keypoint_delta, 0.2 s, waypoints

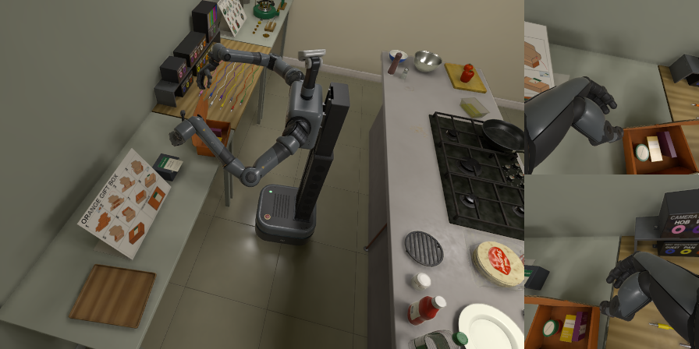R -269 1055 1496, 7 70 -71, -87 39 29, 36, tips 17 21 123, 26 73 124, 6 73 125, -15 74 121. L -320 1056 1072, 28 68 68, 91 -41 3, 36, tips 16 -20 124, 26 -73 125, 6 -73 124, -15 -73 121. Base. Camera 2161, 6 78 62, 100 -7 0

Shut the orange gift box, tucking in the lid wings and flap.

R507515483497502498489503504t500500500i500500500m500500499r500500500 L513513514486508501494502497t500500500i500500500m500500500r500500500 B500500500
